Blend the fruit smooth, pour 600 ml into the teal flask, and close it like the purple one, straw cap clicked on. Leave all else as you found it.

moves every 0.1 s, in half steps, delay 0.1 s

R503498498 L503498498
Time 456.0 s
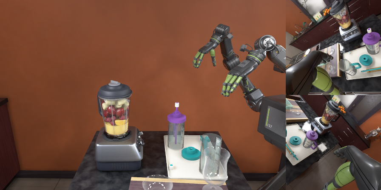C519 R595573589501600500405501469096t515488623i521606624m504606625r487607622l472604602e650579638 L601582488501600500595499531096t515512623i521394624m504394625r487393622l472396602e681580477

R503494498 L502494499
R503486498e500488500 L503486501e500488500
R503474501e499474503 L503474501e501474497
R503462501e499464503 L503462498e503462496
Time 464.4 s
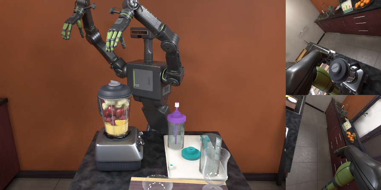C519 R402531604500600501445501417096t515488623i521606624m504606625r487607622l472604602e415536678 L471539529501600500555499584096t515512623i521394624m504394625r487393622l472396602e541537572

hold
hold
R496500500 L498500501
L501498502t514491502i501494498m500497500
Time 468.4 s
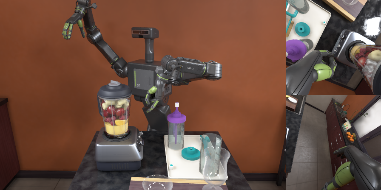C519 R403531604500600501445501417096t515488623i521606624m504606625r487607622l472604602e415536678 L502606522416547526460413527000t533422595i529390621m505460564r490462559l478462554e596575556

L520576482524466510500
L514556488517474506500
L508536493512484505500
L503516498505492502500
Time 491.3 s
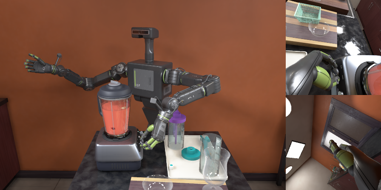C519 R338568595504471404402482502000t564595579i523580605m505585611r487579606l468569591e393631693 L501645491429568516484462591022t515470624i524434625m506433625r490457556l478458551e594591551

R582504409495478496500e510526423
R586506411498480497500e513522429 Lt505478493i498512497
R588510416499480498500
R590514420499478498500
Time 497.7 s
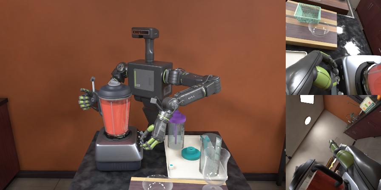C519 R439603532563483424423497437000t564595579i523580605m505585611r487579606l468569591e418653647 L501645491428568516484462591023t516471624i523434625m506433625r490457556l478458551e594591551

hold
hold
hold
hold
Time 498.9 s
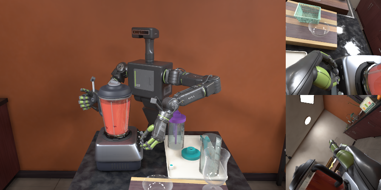C519 R439603532563483424423497437000t564595579i523580605m505585611r487579606l468569591e418653647 L501645491428568516484462591023t516471624i523434625m506433625r490457556l478458551e594591551

hold
hold
hold
hold
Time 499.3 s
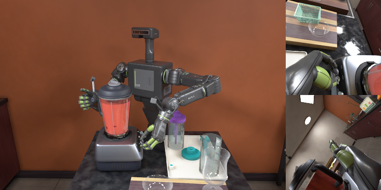C519 R439603532563483424423497437000t564595579i523580605m505585611r487579606l468569591e418653647 L501645491428568516484462591023t516471624i523434625m506433625r490457556l478458551e594591551

hold
hold
hold
hold
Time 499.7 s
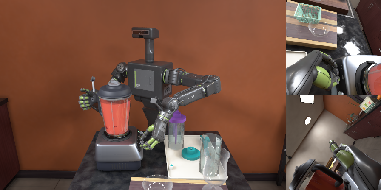C519 R439603532563483424423497437000t564595579i523580605m505585611r487579606l468569591e418653647 L501645491428568516484462591023t516471624i523434625m506433625r490457556l478458551e594591551

hold
hold
hold
hold
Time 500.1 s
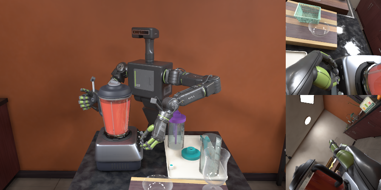C519 R439603532563483424423497437000t564595579i523580605m505585611r487579606l468569591e418653647 L501645491428568516484462591023t516471624i523434625m506433625r490457556l478458551e594591551

hold
hold
hold
Lt503479493i499511497
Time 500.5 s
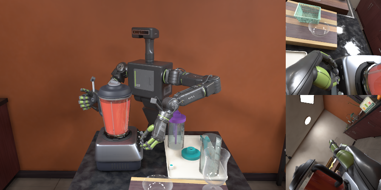C519 R439603532563483424423497437000t564595579i523580605m505585611r487579606l468569591e418653647 L501645491428568516484462591023t516471624i523434625m506433625r490457556l478458551e594591551

hold
hold
hold
hold
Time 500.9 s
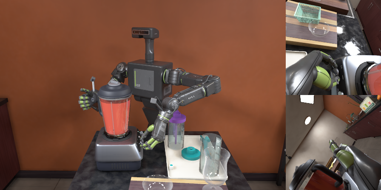C519 R439603532563483424423497437000t564595579i523580605m505585611r487579606l468569591e418653647 L501645491428568516484462591022t515471624i524434625m506433625r490457556l478458551e594591551

hold
hold
hold
hold
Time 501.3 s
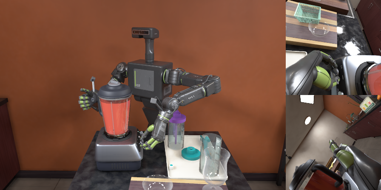C519 R439603532563483424423497437000t564595579i523580605m505585611r487579606l468569591e418653647 L501645491428568516484462591022t515471624i524434625m506433625r490457556l478458551e594591551

hold
hold
hold
hold
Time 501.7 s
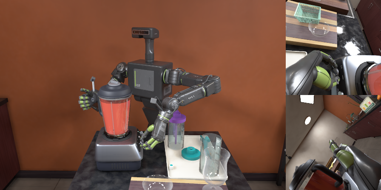C519 R439603532563483424423497437000t564595579i523580605m505585611r487579606l468569591e418653647 L501645491428568516484462591022t515471624i524434625m506433625r490457556l478458551e594591551

hold
hold
hold
hold
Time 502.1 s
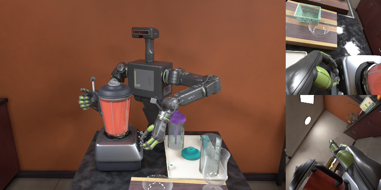C519 R439603532563483424423497437000t564595579i523580605m505585611r487579606l468569591e418653647 L501645491428568516484462591022t515471624i524434625m506433625r490457556l478458551e594591551

hold
hold
hold
hold
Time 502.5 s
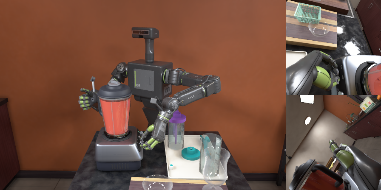C519 R439603532563483424423497437000t564595579i523580605m505585611r487579606l468569591e418653647 L501645491428568516484462591022t515471624i524434625m506433625r490457556l478458551e594591551

hold
hold
hold
hold
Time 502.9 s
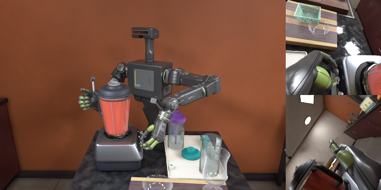C519 R439603532563483424423497437000t564595579i523580605m505585611r487579606l468569591e418653647 L501645491428568516484462591022t515471624i524434625m506433625r490457556l478458551e594591551

hold
hold
hold
hold
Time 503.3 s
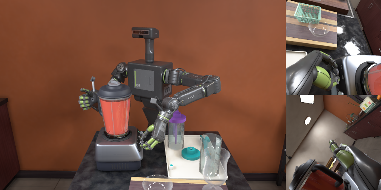C519 R439603532563483424423497437000t564595579i523580605m505585611r487579606l468569591e418653647 L501645491428568516484462591022t515471624i524434625m506433625r490457556l478458551e594591551

hold
hold
hold
hold
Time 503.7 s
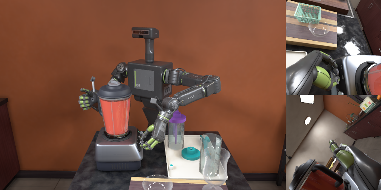C519 R439603532563483424423497437000t564595579i523580605m505585611r487579606l468569591e418653647 L501645491428568516484462591022t515471624i524434625m506433625r490457556l478458551e594591551

hold
hold
hold
hold
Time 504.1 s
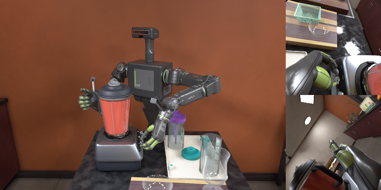C519 R439603532563483424423497437000t564595579i523580605m505585611r487579606l468569591e418653647 L501645491428568516484462591022t515471624i524434625m506433625r490457556l478458551e594591551

Lt505480493m500512495
hold
hold
hold
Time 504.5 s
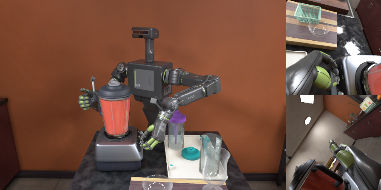C519 R439603532563483424423497437000t564595579i523580605m505585611r487579606l468569591e418653647 L501645491428568516484462591022t516471624i524434625m506433625r490457556l478458551e594591551

hold
hold
hold
Lt504479493
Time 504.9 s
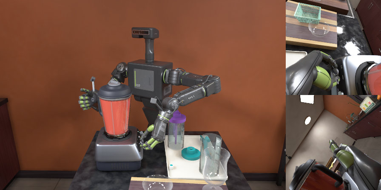C519 R439603532563483424423497437000t564595579i523580605m505585611r487579606l468569591e418653647 L501645491428568516484462591022t516471624i524434625m506433625r490457556l478458551e594591551

hold
hold
hold
hold
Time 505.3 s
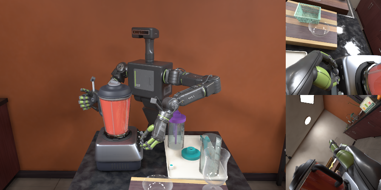C519 R439603532563483424423497437000t564595579i523580605m505585611r487579606l468569591e418653647 L501645491428568516484462591022t516471624i524434625m506433625r490457556l478458551e594591551

hold
hold
hold
hold
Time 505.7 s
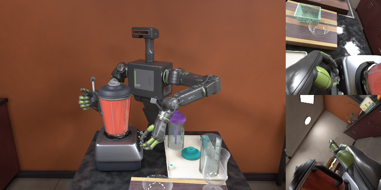C519 R439603532563483424423497437000t564595579i523580605m505585611r487579606l468569591e418653647 L501645491428568516484462591022t516471624i524434625m506433625r490457556l478458551e594591551

hold
hold
hold
hold
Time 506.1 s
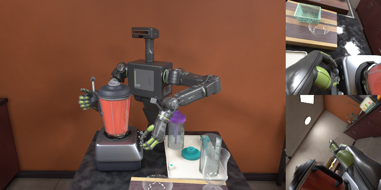C519 R439603532563483424423497437000t564595579i523580605m505585611r487579606l468569591e418653647 L501645491428568516484462591022t516471624i524434625m506433625r490457556l478458551e594591551

hold
hold
hold
hold
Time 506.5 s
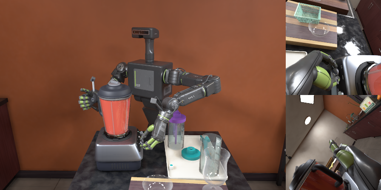C519 R439603532563483424423497437000t564595579i523580605m505585611r487579606l468569591e418653647 L501645491428568516484462591022t516471624i524434625m506433625r490457556l478458551e594591551

hold
hold
hold
hold
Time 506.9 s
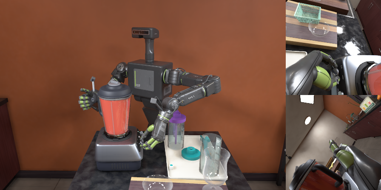C519 R439603532563483424423497437000t564595579i523580605m505585611r487579606l468569591e418653647 L501645491428568516484462591022t516471624i524434625m506433625r490457556l478458551e594591551

hold
hold
hold
hold
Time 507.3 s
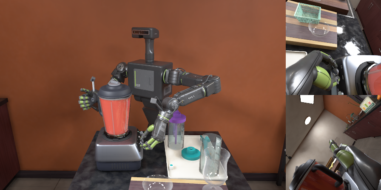C519 R439603532563483424423497437000t564595579i523580605m505585611r487579606l468569591e418653647 L501645491428568516484462591022t516471624i524434625m506433625r490457556l478458551e594591551

hold
hold
hold
hold
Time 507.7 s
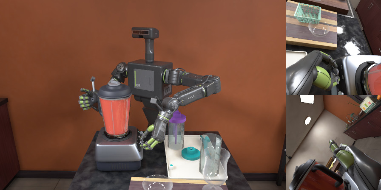C519 R439603532563483424423497437000t564595579i523580605m505585611r487579606l468569591e418653647 L501645491428568516484462591022t516471624i524434625m506433625r490457556l478458551e594591551

hold
hold
hold
hold
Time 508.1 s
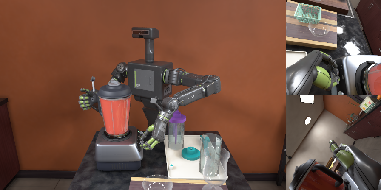C519 R439603532563483424423497437000t564595579i523580605m505585611r487579606l468569591e418653647 L501645491428568516484462591022t516471624i524434625m506433625r490457556l478458551e594591551

hold
hold
hold
hold
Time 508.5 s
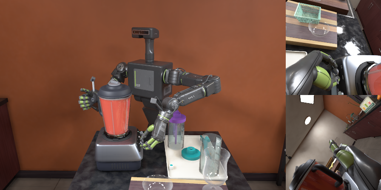C519 R439603532563483424423497437000t564595579i523580605m505585611r487579606l468569591e418653647 L501645491428568516484462591022t516471624i524434625m506433625r490457556l478458551e594591551

hold
hold
hold
hold
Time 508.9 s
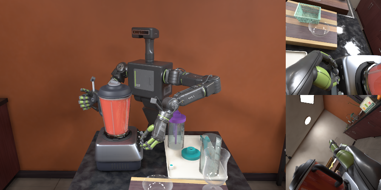C519 R439603532563483424423497437000t564595579i523580605m505585611r487579606l468569591e418653647 L501645491428568516484462591022t516471624i524434625m506433625r490457556l478458551e594591551

hold
hold
hold
hold
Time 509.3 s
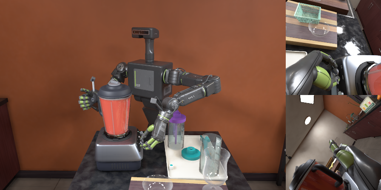C519 R439603532563483424423497437000t564595579i523580605m505585611r487579606l468569591e418653647 L501645491428568516484462591022t516471624i524434625m506433625r490457556l478458551e594591551

hold
hold
hold
hold
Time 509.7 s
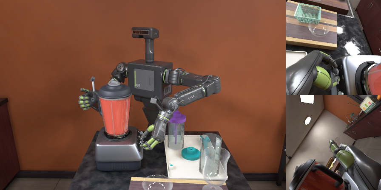C519 R439603532563483424423497437000t564595579i523580605m505585611r487579606l468569591e418653647 L501645491428568516484462591022t516471624i524434625m506433625r490457556l478458551e594591551

hold
hold
hold
hold
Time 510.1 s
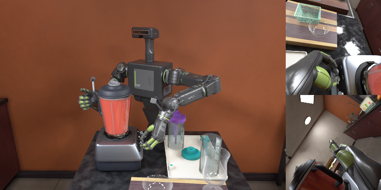C519 R439603532563483424423497437000t564595579i523580605m505585611r487579606l468569591e418653647 L501645491428568516484462591022t516471624i524434625m506433625r490457556l478458551e594591551

hold
hold
hold
hold
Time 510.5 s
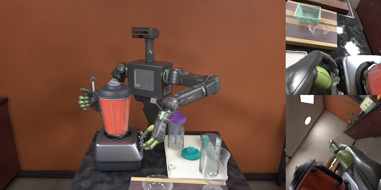C519 R439603532563483424423497437000t564595579i523580605m505585611r487579606l468569591e418653647 L501645491428568516484462591022t516471624i524434625m506433625r490457556l478458551e594591551

hold
hold
hold
hold
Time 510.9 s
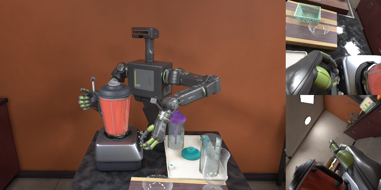C519 R439603532563483424423497437000t564595579i523580605m505585611r487579606l468569591e418653647 L501645491428568516484462591022t516471624i524434625m506433625r490457556l478458551e594591551

hold
hold
hold
hold
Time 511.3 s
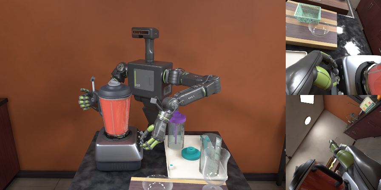C519 R439603532563483424423497437000t564595579i523580605m505585611r487579606l468569591e418653647 L501645491428568516484462591022t516471624i524434625m506433625r490457556l478458551e594591551

hold
hold
hold
hold
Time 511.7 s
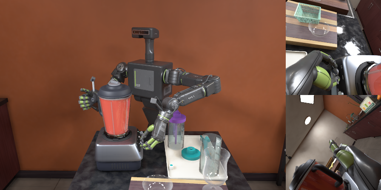C519 R439603532563483424423497437000t564595579i523580605m505585611r487579606l468569591e418653647 L501645491428568516484462591022t516471624i524434625m506433625r490457556l478458551e594591551

hold
hold
Lt505479493i498512496
hold
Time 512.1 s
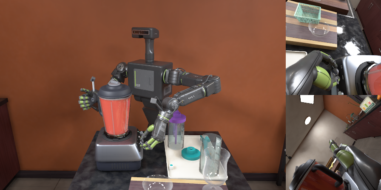C519 R439603532563483424423497437000t564595579i523580605m505585611r487579606l468569591e418653647 L501645491428568516484462591022t516471624i524434625m506433625r490457556l478458551e594591551

hold
hold
Lt505478492m499513495
hold
